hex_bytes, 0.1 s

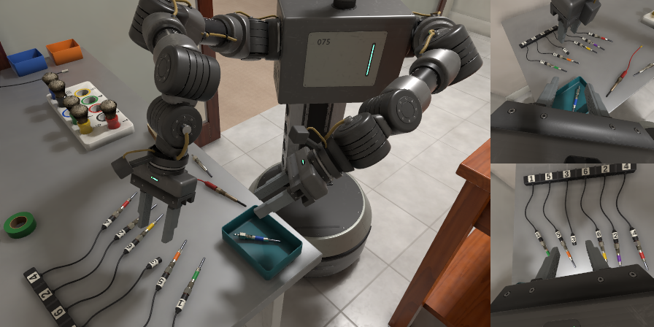R -167 549 434, -23 91 -35, -83 0 56, 50. L 29 520 472, -80 59 -13, 2 24 97, 50. Camera 645, 0 67 74, 100 0 0

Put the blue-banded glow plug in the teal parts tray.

done
